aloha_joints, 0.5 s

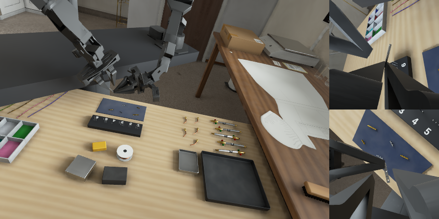R joints 53 19 112 30 30 -158, 294 -75 142, 2 44 -90, 12 -89 -44, 22. L joints 50 45 97 108 47 -32, 308 -52 116, -16 -91 -39, -24 42 -87, 2. Camera 820 -384 558, -49 61 -63, 65 73 21
[0.878, 0.779, 1.697, 1.888, 0.828, -0.563, 0.02, 0.925, 0.340, 1.951, 0.522, 0.523, -2.750, 0.34]

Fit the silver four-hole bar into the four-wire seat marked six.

[0.878, 0.779, 1.697, 1.888, 0.826, -0.565, 0.00, 0.929, 0.370, 1.951, 0.580, 0.515, -2.785, 0.26]
